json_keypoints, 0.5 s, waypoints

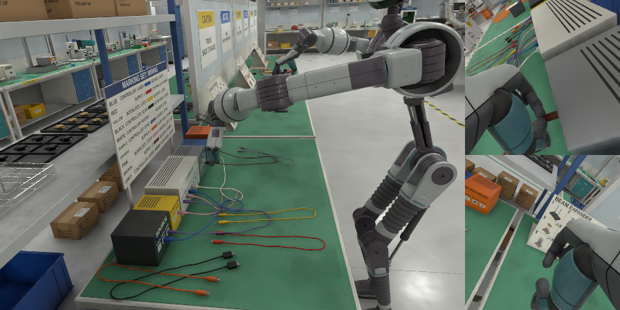R 477 -497 310, 0 0 -100, 99 -17 0, 10, tips 25 36 133, 26 80 135, 9 54 93. L 796 48 45, 5 -1 -100, 14 -99 2, 0, tips 24 -46 134, 28 -66 136, 9 -55 82. Base. Camera 501 1360 675, 14 -90 -40, -99 -13 -5
{"right": {"points": [477.0, -496.4, 430.0, 461.5, -494.3, 310.0, 491.5, -499.4, 309.9], "thumb": [24.6, 36.3, 133.3], "index": [26.3, 80.1, 135.1], "middle": [8.7, 54.3, 92.7]}, "left": {"points": [790.1, 49.1, 164.4, 797.6, 38.1, 44.7, 794.8, 58.0, 44.4], "thumb": [23.8, -45.9, 133.5], "index": [28.0, -66.3, 135.7], "middle": [9.0, -55.2, 82.4]}, "base": [0.0, 0.0, 0.000]}

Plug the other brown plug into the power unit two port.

{"right": {"points": [476.9, -496.4, 430.0, 461.5, -494.3, 310.0, 491.3, -499.4, 309.9], "thumb": [24.7, 36.1, 133.9], "index": [26.3, 79.9, 135.0], "middle": [8.0, 54.9, 92.9]}, "left": {"points": [797.2, 48.7, 164.3, 805.7, 38.3, 44.6, 802.9, 58.3, 44.4], "thumb": [24.5, -50.5, 131.5], "index": [27.9, -62.0, 133.7], "middle": [9.0, -55.2, 81.7]}}
